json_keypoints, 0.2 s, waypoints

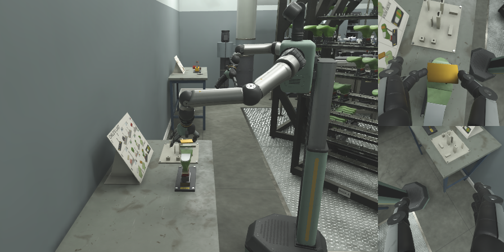R 498 -284 332, 13 61 -78, 98 -20 1, 126, tips 0 -75 145, 23 74 147, 0 74 147, -23 74 147. L 572 445 188, 20 -53 -83, -93 -37 1, 60, tips 0 43 145, 23 -81 144, 0 -34 146, -23 -78 145. Base. Camera 98 1875 773, 29 -90 -32, -95 -30 -1
{"right": {"points": [482.1, -356.3, 426.2, 426.5, -268.7, 331.5, 569.5, -298.5, 332.6], "thumb": [0.0, -75.3, 145.1], "index": [23.0, 73.6, 146.7], "middle": [0.0, 73.6, 146.7], "ring": [-23.0, 73.6, 146.7]}, "left": {"points": [548.1, 508.3, 286.8, 535.0, 430.6, 187.8, 609.5, 459.8, 187.3], "thumb": [0.0, 43.4, 144.8], "index": [23.0, -80.8, 144.4], "middle": [0.0, -34.3, 146.2], "ring": [-23.0, -77.5, 145.0]}, "base": [0.0, 0.0, 0.000]}

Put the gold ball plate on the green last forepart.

{"right": {"points": [481.7, -356.2, 426.0, 426.0, -268.6, 331.4, 569.1, -298.3, 332.5]}, "left": {"points": [552.1, 522.8, 285.5, 537.1, 453.2, 183.5, 599.7, 471.1, 182.9], "thumb": [0.0, 22.4, 141.8], "index": [23.0, -80.7, 144.5], "middle": [0.0, -4.6, 137.2], "ring": [-23.0, -78.0, 145.3]}, "base": [0.1, 0.0, 0.000]}
